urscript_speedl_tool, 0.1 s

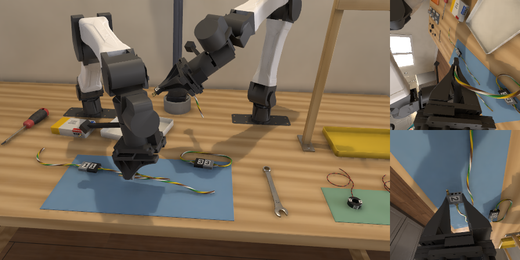R -154 450 551, 13 99 -1, 20 -2 98, 31. L -81 306 727, -81 57 -13, 56 82 9, 9. Camera 502, 0 52 86, 100 -1 0

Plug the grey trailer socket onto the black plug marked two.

speedl(in_tool([0.035, 0.048, -0.036, -0.07, -0.06, 0.68]), a=5) # right
rq_move(166) # right
speedl(in_tool([0.000, 0.000, 0.000, 0.00, 0.00, 0.00]), a=5) # left
rq_move(241) # left
